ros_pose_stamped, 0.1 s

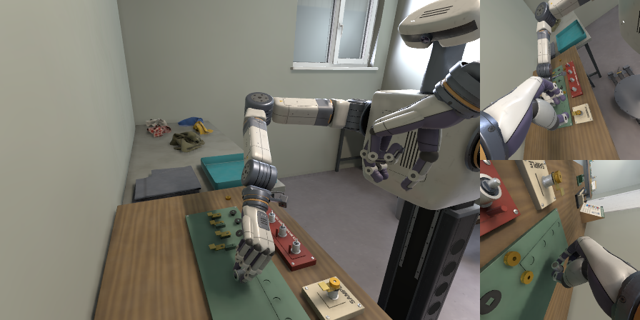R 592 47 41, 57 7 -82, -12 99 0, 7, tips 15 31 125, 16 60 126, 7 44 69, -10 41 61, -22 40 56. L 380 180 293, 0 0 -100, -23 97 0, 25, tips 15 -27 124, 24 -67 125, 6 -67 125, -10 -40 66, -21 -39 59. Base. Camera 740 439 457, -32 -88 -35, -94 34 0
right_pose: {position: {x: 0.5921, y: 0.0474, z: 0.0414}, orientation: {x: -0.056, y: 0.952, z: 0.017, w: 0.300}}
right_gripper: {position: 0.0066}
right_thumb: {thumb_x: 0.0149, thumb_y: 0.0307, thumb_z: 0.1246}
right_index: {index_x: 0.0158, index_y: 0.0603, index_z: 0.1259}
right_middle: {middle_x: 0.0067, middle_y: 0.0442, middle_z: 0.0694}
right_ring: {ring_x: -0.0097, ring_y: 0.0410, ring_z: 0.0615}
right_little: {little_x: -0.0217, little_y: 0.0398, little_z: 0.0556}
left_pose: {position: {x: 0.3796, y: 0.1803, z: 0.2926}, orientation: {x: -0.114, y: 0.993, z: 0.001, w: 0.002}}
left_gripper: {position: 0.0250}
left_thumb: {thumb_x: 0.0151, thumb_y: -0.0267, thumb_z: 0.1240}
left_index: {index_x: 0.0238, index_y: -0.0666, index_z: 0.1254}
left_middle: {middle_x: 0.0063, middle_y: -0.0668, middle_z: 0.1251}
left_ring: {ring_x: -0.0095, ring_y: -0.0404, ring_z: 0.0658}
left_little: {little_x: -0.0215, little_y: -0.0392, little_z: 0.0594}
base: {forward: 0.0000, left: 0.0000, turn_left: 0.000}

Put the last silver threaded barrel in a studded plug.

right_pose: {position: {x: 0.5926, y: 0.0475, z: 0.0464}, orientation: {x: -0.019, y: 0.968, z: 0.038, w: 0.247}}
right_gripper: {position: 0.0000}
right_thumb: {thumb_x: 0.0151, thumb_y: 0.0358, thumb_z: 0.1235}
right_index: {index_x: 0.0157, index_y: 0.0561, index_z: 0.1240}
right_middle: {middle_x: 0.0067, middle_y: 0.0441, middle_z: 0.0691}
right_ring: {ring_x: -0.0098, ring_y: 0.0410, ring_z: 0.0613}
right_little: {little_x: -0.0215, little_y: 0.0402, little_z: 0.0549}
left_pose: {position: {x: 0.3797, y: 0.1803, z: 0.2925}, orientation: {x: -0.114, y: 0.993, z: 0.001, w: 0.002}}
left_gripper: {position: 0.0252}
left_thumb: {thumb_x: 0.0152, thumb_y: -0.0265, thumb_z: 0.1240}
left_index: {index_x: 0.0242, index_y: -0.0673, index_z: 0.1253}
left_middle: {middle_x: 0.0063, middle_y: -0.0673, middle_z: 0.1250}
left_ring: {ring_x: -0.0095, ring_y: -0.0405, ring_z: 0.0653}
left_little: {little_x: -0.0213, little_y: -0.0392, little_z: 0.0594}
